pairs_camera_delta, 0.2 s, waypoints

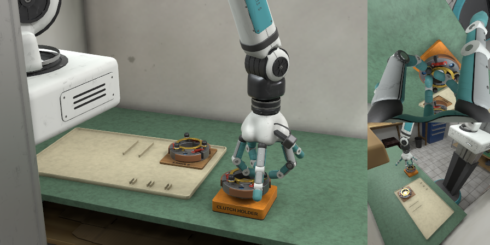R 172 114 1316, 2 93 36, -85 -17 50, 22, tips 0 -19 133, 107 -35 135, 11 15 133, -11 15 133, -113 -36 129. Base. Camera 667, -2 -93 -37

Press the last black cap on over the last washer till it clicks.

position x=+1 y=-4 z=-2 grip=+4 thumb thumb_x=+0 thumb_y=-3 thumb_z=+0 index index_x=+7 index_y=-2 index_z=-7 middle middle_x=+2 middle_y=+2 middle_z=+0 ring ring_x=-2 ring_y=+2 ring_z=+0 little little_x=+0 little_y=+0 little_z=+0 | base forward=+0 left=+0 turn_left=+0.0
